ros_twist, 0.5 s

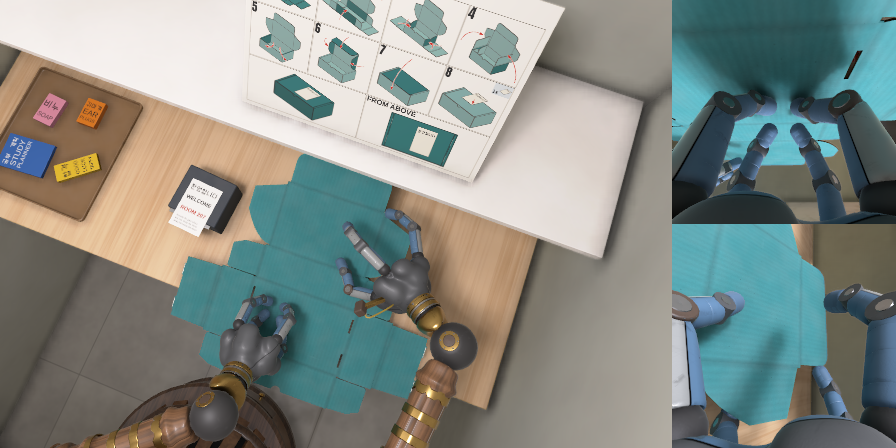R 778 -248 123, 52 74 -42, 85 -43 31, 124, tips 0 -72 179, 72 0 179, 0 72 179, -73 0 179. L 572 -110 37, 70 0 -72, -50 72 -49, 30, tips 0 24 178, 25 0 178, 0 -26 179, -25 0 179. Base. Camera 573 -262 1134, 21 8 -97, 35 -94 0

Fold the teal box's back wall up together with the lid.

right_twist: {linear: {x: -0.086, y: 0.011, z: 0.061}, angular: {x: -0.26, y: -0.49, z: 0.27}}
right_gripper: {position: 0.125}
right_thumb: {thumb_x: 0.000, thumb_y: 0.000, thumb_z: 0.000}
right_index: {index_x: 0.000, index_y: 0.000, index_z: 0.000}
right_middle: {middle_x: 0.000, middle_y: 0.000, middle_z: 0.000}
right_ring: {ring_x: 0.000, ring_y: 0.000, ring_z: 0.000}
left_twist: {linear: {x: 0.006, y: 0.001, z: -0.031}, angular: {x: -0.01, y: -0.02, z: 0.01}}
left_gripper: {position: 0.034}
left_thumb: {thumb_x: 0.000, thumb_y: 0.006, thumb_z: 0.002}
left_index: {index_x: 0.002, index_y: 0.001, index_z: 0.000}
left_middle: {middle_x: 0.000, middle_y: 0.000, middle_z: 0.000}
left_ring: {ring_x: 0.000, ring_y: 0.000, ring_z: 0.000}
cmd_vel: {linear: {x: 0.000, y: 0.000}, angular: {z: 0.000}}
